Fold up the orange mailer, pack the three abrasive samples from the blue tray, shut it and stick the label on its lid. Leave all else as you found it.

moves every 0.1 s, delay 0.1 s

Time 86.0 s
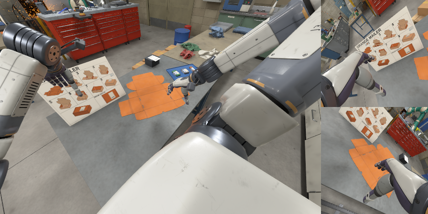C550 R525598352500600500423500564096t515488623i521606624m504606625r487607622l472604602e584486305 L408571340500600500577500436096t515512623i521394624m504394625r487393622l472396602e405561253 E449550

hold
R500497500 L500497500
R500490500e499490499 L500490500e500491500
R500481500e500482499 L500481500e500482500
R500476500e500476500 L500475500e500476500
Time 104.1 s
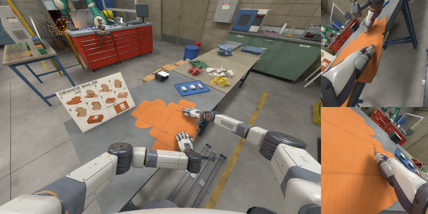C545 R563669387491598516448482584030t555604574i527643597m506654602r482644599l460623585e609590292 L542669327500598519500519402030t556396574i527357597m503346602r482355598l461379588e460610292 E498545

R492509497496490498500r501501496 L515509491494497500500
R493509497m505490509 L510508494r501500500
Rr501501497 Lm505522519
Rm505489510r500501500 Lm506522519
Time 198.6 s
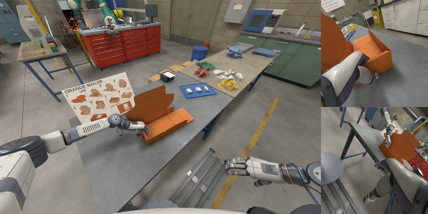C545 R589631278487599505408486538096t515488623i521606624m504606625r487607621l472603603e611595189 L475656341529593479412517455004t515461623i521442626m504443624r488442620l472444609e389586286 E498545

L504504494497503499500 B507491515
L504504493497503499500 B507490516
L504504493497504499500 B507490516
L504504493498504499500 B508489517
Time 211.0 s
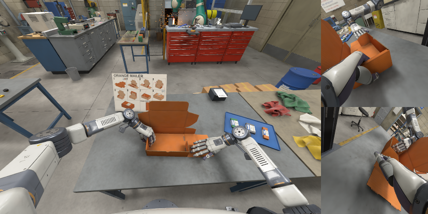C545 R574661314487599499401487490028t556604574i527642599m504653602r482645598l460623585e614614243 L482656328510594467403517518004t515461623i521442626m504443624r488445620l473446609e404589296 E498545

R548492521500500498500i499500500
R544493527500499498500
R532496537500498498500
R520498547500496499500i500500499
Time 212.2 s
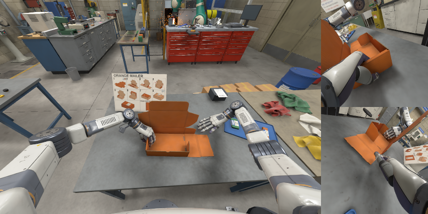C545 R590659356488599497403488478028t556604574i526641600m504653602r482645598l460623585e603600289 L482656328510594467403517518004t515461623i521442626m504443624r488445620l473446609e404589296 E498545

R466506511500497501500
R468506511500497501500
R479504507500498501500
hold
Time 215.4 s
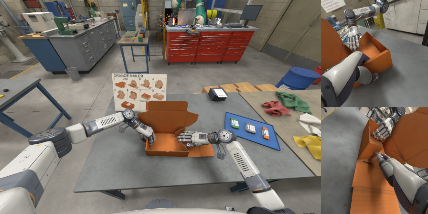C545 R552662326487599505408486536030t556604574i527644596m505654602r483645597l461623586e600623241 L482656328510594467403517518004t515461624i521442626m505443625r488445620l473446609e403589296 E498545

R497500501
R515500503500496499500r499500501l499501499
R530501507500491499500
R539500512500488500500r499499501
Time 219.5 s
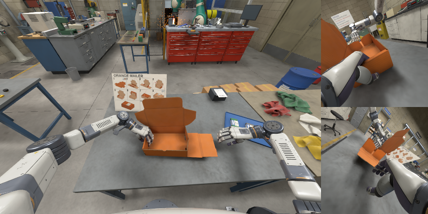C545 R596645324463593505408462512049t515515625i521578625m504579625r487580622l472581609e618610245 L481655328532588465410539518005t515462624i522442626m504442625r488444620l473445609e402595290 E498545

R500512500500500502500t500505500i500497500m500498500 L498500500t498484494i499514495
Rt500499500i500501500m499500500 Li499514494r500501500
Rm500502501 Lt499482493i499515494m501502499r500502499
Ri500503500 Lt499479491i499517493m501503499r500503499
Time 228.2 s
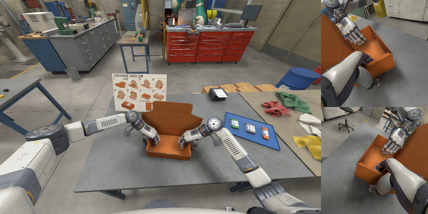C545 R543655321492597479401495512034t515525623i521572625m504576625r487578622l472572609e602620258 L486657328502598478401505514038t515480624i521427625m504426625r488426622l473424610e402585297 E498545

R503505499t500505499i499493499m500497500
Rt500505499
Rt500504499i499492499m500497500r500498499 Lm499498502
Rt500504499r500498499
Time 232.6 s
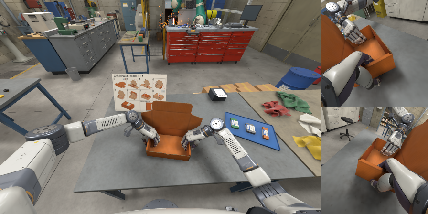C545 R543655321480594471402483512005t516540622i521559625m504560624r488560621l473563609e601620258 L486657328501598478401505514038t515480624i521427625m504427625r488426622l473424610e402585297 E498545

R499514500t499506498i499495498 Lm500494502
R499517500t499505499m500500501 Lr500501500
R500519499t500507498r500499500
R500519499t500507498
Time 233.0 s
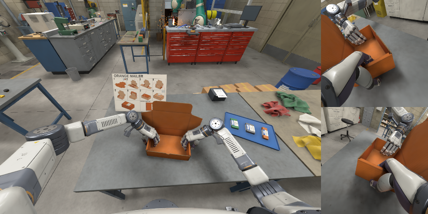C544 R543657322480594471402482511007t516538623i521558625m504561624r488560621l472563609e600620260 L486657329501598479401504514038t515480624i521427625m504427625r488425622l473424610e403586298 E498545

hold
Rt499507498
Rr499500500 Lr499501500
Rm500501500
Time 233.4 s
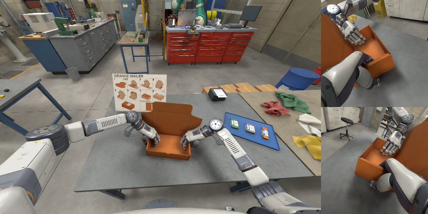C544 R543657322479594473402481511007t517537623i520558624m504560624r488559621l472563609e600621260 L486657329501598479401504514038t515480624i521427625m504426625r488426622l473424610e403586298 E498545

Lm500496502
Rt499507498r500501501
R501513499t499509497i500495499m500499500 L500505501t500496500i500505500m500504501r500505500l500503500
R501506499 L501503500m500505500
R501502499t499510497i500494499 L502501500498499501500t500496500m500505500r501505500
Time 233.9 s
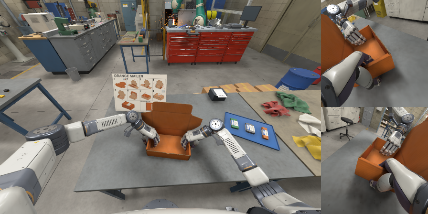C544 R543657322479594474402481511007t517537623i520558624m504561624r488559620l472563609e600621259 L486657329501598478401505514038t515480624i521427625m504426625r487426622l473424610e403586298 E498545

Rm500499500 L503499500t500497500i500505500m500505500r501505500l500503500
Rt500511497i500493498m500498500r500499500 L502497500t500497500m500505500r500505500l500504500
Ri500492497 L502495500t500497500i500505500m500505500r500505500
L501496501498500498500t500501500i500505500m500505500r500505500l500505500
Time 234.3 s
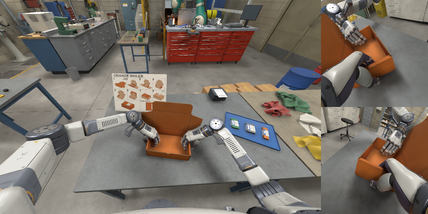C545 R543656321480594471402483511006t516538623i521558625m504559624r488560621l472563609e601620259 L487656327501597477401504513027t515475624i521434625m504432625r488434622l473429610e403585297 E498545

Rt501512496m500498499r500499500 L498498502495500496500i500505500m500505500r500505500l500505500
Ri499492497 L494500502493500494500t500501500i500505500m500505500r500505500l500506499
L492500502492500493500i500505500m500505500r500505500l500506499
Rm500499500r500499500 L493501502493500494500i500505500m500505500r500505500l500506500
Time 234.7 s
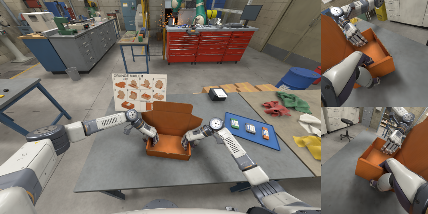C545 R543656321480593471402482512005t517538624i521558625m504558624r488559621l472563609e600620259 L486655328505596472401509513022t515476624i521440625m504438625r488440622l473435610e403586297 E498545

L495503503494501495500i500505500m500505500r500505500
L497505502496501497500i500505500m500506500r500505500l500504500
L499507501i500501500m500506500r500501500l500506500
R502505501 L500507502t500497500i500502500m500503500r500501500l500507500
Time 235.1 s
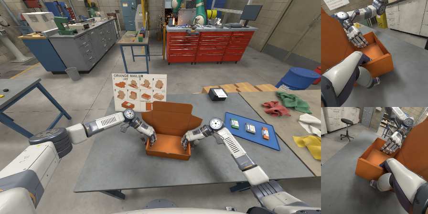C545 R543656321480593470402482512005t516538624i520558625m504558625r488558621l472563609e600620259 L485655328512593464402518513017t515476624i521444626m504444626r487445622l473441609e404589296 E498545

R505505505497499500500i500490497m500498499r500499500l499500500 L502507504500499501500t501492499i499504498m500501499r500502499l500506500
R509505512497498500500 L506506508499497501500t501487497i499507497m501502498l500502500
R515505520497497500500 L512505514498496501500t501485496i499508496m501503497r500502499l500502499e512500507
R521505528497496500500 L517505519498495501500e518500511
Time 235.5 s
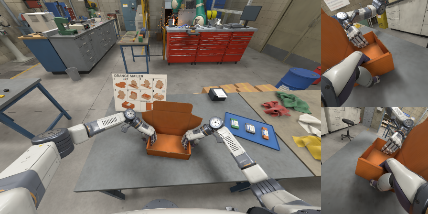C544 R545656323480593470402482510005t517539623i521558626m504559625r488558622l471563609e600620262 L486656330513593466402518512008t516469624i521447625m504447625r487447622l472447610e405590297 E498545

R525505534497495500500 L521505522498494501500t500490498i500509498m500504499r500502499
R527505537497494500500 L523505524498493501500
R527505538497494499500 L523505525498493501500t501490497l501501500
R526505536497495499500 L522505524498494501500t501488496i499511496m500505498
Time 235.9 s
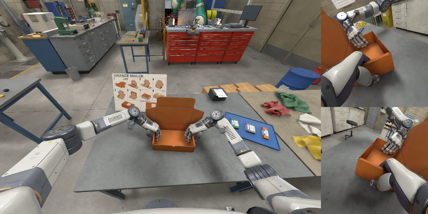C545 R552656335482593469402482503005t517538624i521558626m504558624r488558622l471563609e598615274 L494656337516593467402518505005t516468623i522448626m504448625r487448621l472447609e412590301 E498545

R524505532497495499500 L520505521498494501500
R520505525497496500500 L516505517498495501500
R514505518 L511505512
R510505511497499499500t502511496l501499500 L506505508498498501500
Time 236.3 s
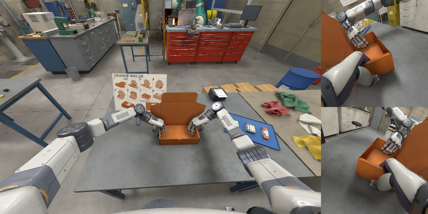C545 R561656347485593467402482495005t517538624i521558626m504558624r488558622l471563609e594607289 L502656345518593468402518497004t516468623i522448626m504448625r487448621l473447609e421591304 E498545

hold
hold
hold
R502501500t501509497i500492497m500499500 L499503501t500491498i498508497m500503499
R501496499t500503499i500497499 L499501501t500497499i499503499m500501499r500501500
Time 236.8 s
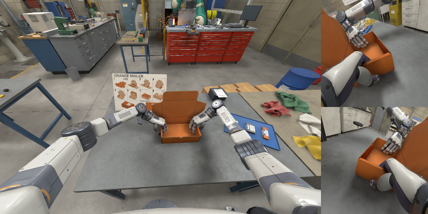C545 R563656350486593467402483494005t517538624i521558626m504558624r488558622l472562609e593605293 L504656347519593468402518495004t516468623i522448626m504448625r487448621l473447609e424591305 E498545

R501488499498501500500t500499500i500501500m500501500r500501500l500501500 L499498501t500501500i500499500m500499500r500499500l500499500
R500480499t500497500i500503500m500503500r500504500l500504500 L499495500t500503500i501497500m500497500r500496500l500497500
R501472500t500495500i500505500m500506500r500506500 L499488500t500505500i501495500m500495500r500495500l500495500e496491503
R500467500499501500500t499482500i500518499m500514500r500512500l500515500e513490499 L499479500t500517500i500477499m500479500r500480500l500477499e492487504
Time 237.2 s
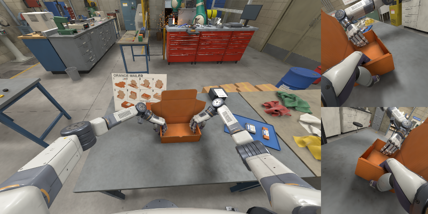C545 R562651349486593466402483495009t517536624i521560626m504559625r488559622l472564609e594605291 L504654346518593467402518495008t516469624i522446626m504446625r487446621l473446610e423590304 E498545

R500465499500501500500t499472501i500529499m500527501r500524500l499525500e520486498 L500468500t499519501i499472498m500476500r500475500l499477500e488483505
R500466498502501500500t499472500i500526499r500522501l500523499e522487496 L500463500t499512501i499479499m500481500r500480500e486482504
R502470498505501500500t499482500i500515500m500517500 L500460500501500500500t499503501i499492500m500491500l500490500e485480504
R504475497508503499500i500504500r500510499l501504499 L499463499504500501500t500499500
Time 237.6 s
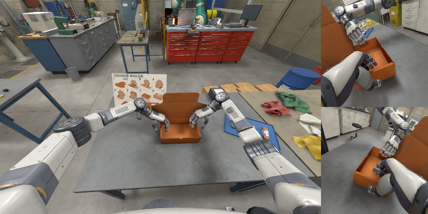C545 R562638349486593467401483496059t516512625i521586625m504584626r488581622l471588610e601601290 L504644346518593467402517495050t515487624i522421625m504424625r487423621l472423610e419584306 E498545

R510483496510505497500r500506499 L497467498508499502500r501499500
R518490495510508496500 L494471496512497503500
R530498493509511496500 L485471490511495503500
R539504492507514496500 L475469484507493502500e458476484
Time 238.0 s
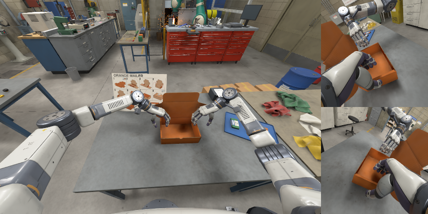C545 R566630348488597480401487500072t515503624i521591625m504590625r488591622l472592608e608600283 L502630346516596477401515495050t515486624i521420626m504421625r488420621l472418610e411576306 E498545

R546509491505516495500 L465467480503491501500e453473478
R549511491504517495500 L461465478501490500500
R551511490503517495500e522496464 L459464477500490500500
R551511490503517495500e518496466 L459464477499490500500
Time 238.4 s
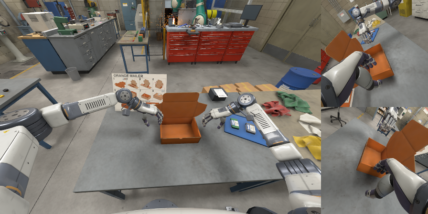C545 R583633346491599490402493520072t515503624i521591625m504590625r488591622l472592608e619598270 L490617339516598486402514484050t515486624i521420626m504421625r488420621l472418610e393566297 E498545

R550511491504517495500 L459464477499490500500
R550511491504517495500 L459464477499490500500
R551511491504518495500 L459464477499490500500
R547511491503516495500 L462467479499491500500
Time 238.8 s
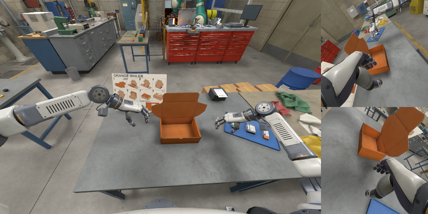C545 R601637342495600496408497539072t515503624i521591625m504590625r488591622l472592608e626596256 L476605331518598488405514472050t515486624i521420626m504421625r488420621l472418610e376558282 E498545

R531507494502511496500 L475478486499494500500
R514503498 L489491494
hold
hold
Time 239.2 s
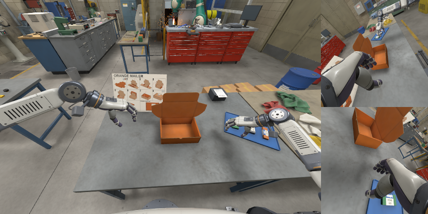C545 R616640340500600500417500556072t515503624i521591625m504590625r488591622l472592608e629594249 L464594325520597490409515462050t515486624i521420626m504421625r488420621l472418610e369554271 E498545

hold
R499500499
hold
R499500498
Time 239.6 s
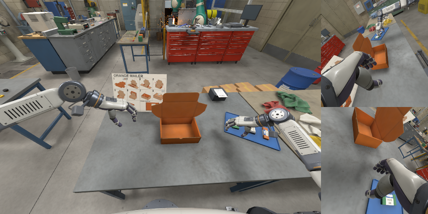C545 R617640340500600500417500556072t515503624i521591625m504590625r488591622l472592608e629594249 L464594325520597489408514462050t515486624i521420626m504421625r488420621l472418610e369554270 E498545

hold
R499499499
hold
hold
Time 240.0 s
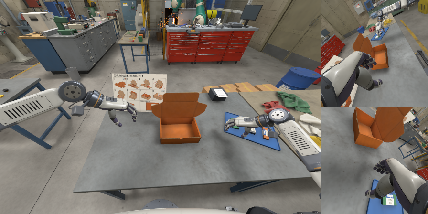C545 R616640339500600500417500556072t515503624i521591625m504590625r488591622l472592608e629594248 L464594325520597489408514462050t515486624i521420626m504421625r488420621l472418610e369554270 E498545

hold
B500499500
B500492503
B500480506
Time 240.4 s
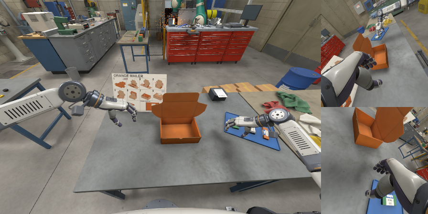C545 R616640339500600500417500556072t515503624i521591625m504590625r488591622l472592608e629594248 L464594325520597489408514462050t515486624i521420626m504421625r488420621l472418610e369554270 E498545

B501466511
B500454514
B499445517
B499439519
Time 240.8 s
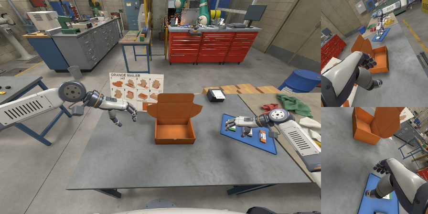C545 R616640339500600500417500556072t515503624i521591625m504590625r488591622l472592608e627594247 L464594324520597489408514462050t515486624i521420626m504421625r488420621l472418610e367554271 E498545

B498436520
B497435521
B497439520
B496444518
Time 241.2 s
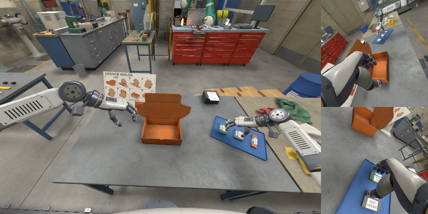C545 R616640339500600500417500556072t515503624i521591625m504590625r488591622l472592608e626594247 L464594325520597489408514462050t515486624i521420626m504421625r488420621l472418610e366554271 E498545

B495454514
B496465511
B498477507
hold
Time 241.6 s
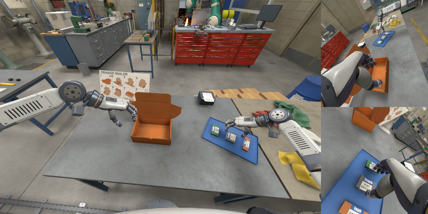C545 R616640339500600500417500556072t515503624i521591625m504590625r488591622l472592608e627594248 L463594325519597489408514462050t515486624i521420626m504421625r488420621l472418610e367554271 E498545

hold
hold
hold
hold
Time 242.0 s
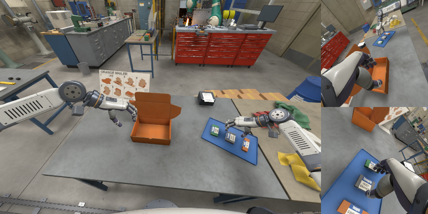C545 R616640339500600500417500556072t515503624i521591625m504590625r488591622l472592608e630594248 L464594325520597489408514462050t515486624i521420626m504421625r488420621l472418610e370554270 E498545

hold
hold
hold
hold
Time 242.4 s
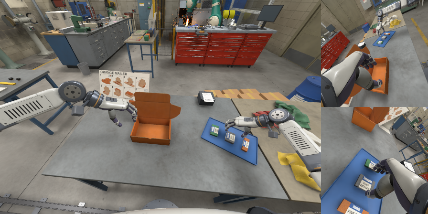C545 R616640339500600500417500556072t515503624i521591625m504590625r488591622l472592608e629594248 L463594325520597489408514462050t515486624i521420626m504421625r488420621l472418610e369554270 E498545

R500499500
hold
hold
R500499500
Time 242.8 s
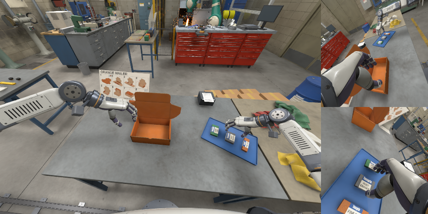C545 R616640339500600500417500556072t515503624i521591625m504590625r488591622l472592608e629594248 L464594325520597489408514462050t515486624i521420626m504421625r488420621l472418610e369554270 E498545

hold
hold
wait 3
R501501501
hold
